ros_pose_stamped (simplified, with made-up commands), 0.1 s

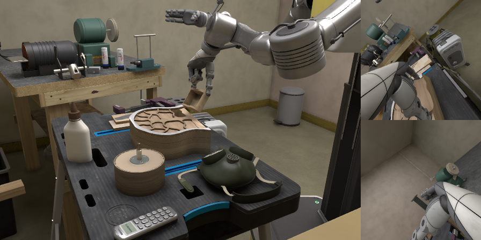R 625 -241 405, 49 87 1, 87 -49 11, 104, tips 9 -10 133, 25 112 135, 7 113 135, -11 113 131. L 547 97 168, 4 20 -98, -53 84 15, 58, tips 10 0 135, 17 -101 136, 7 -49 67, -11 -46 60. Camera 604 1146 458, 1 -93 -36, -100 -2 0
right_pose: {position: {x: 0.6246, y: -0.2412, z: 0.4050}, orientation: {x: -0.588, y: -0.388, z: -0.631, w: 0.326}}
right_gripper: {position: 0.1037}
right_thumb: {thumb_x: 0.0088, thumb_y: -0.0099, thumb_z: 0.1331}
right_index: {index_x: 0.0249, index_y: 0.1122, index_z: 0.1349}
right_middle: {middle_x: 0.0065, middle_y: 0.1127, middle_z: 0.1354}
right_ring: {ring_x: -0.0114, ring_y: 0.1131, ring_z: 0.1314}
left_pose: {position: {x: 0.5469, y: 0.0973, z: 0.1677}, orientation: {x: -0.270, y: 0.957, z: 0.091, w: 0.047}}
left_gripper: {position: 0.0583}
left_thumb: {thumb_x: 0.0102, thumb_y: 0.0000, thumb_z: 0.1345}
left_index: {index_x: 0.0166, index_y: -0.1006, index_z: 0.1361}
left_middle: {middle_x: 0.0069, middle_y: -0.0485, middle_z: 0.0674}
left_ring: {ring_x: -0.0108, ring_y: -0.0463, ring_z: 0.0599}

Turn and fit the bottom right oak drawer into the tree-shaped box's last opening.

right_pose: {position: {x: 0.6246, y: -0.2412, z: 0.4050}, orientation: {x: -0.588, y: -0.388, z: -0.631, w: 0.325}}
left_pose: {position: {x: 0.5772, y: 0.0932, z: 0.1747}, orientation: {x: -0.263, y: 0.960, z: 0.083, w: -0.039}}
left_gripper: {position: 0.0431}
left_thumb: {thumb_x: 0.0093, thumb_y: -0.0150, thumb_z: 0.1355}
left_index: {index_x: 0.0174, index_y: -0.0856, index_z: 0.1369}
left_ring: {ring_x: -0.0108, ring_y: -0.0463, ring_z: 0.0598}
